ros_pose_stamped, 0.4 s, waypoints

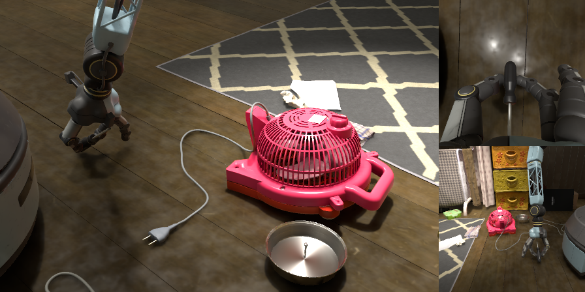R 382 271 52, -26 32 -91, 78 62 0, 19, tips 0 -26 175, 30 100 175, 0 17 177, -30 94 176. Camera 544 -824 707, 12 84 -53, 99 -14 1
pose: {position: {x: 0.3821, y: 0.2710, z: 0.0521}, orientation: {x: -0.424, y: -0.881, z: -0.092, w: 0.191}}
gripper: {position: 0.0190}
thumb: {thumb_x: 0.0000, thumb_y: -0.0257, thumb_z: 0.1754}
index: {index_x: 0.0303, index_y: 0.0996, index_z: 0.1748}
middle: {middle_x: 0.0000, middle_y: 0.0166, middle_z: 0.1766}
ring: {ring_x: -0.0303, ring_y: 0.0945, ring_z: 0.1758}

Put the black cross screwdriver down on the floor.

pose: {position: {x: 0.3867, y: 0.2656, z: 0.0287}, orientation: {x: -0.423, y: -0.881, z: -0.093, w: 0.190}}
gripper: {position: 0.0042}
thumb: {thumb_x: 0.0000, thumb_y: -0.0126, thumb_z: 0.1708}
index: {index_x: 0.0303, index_y: 0.0994, index_z: 0.1749}
middle: {middle_x: 0.0000, middle_y: -0.0038, middle_z: 0.1676}
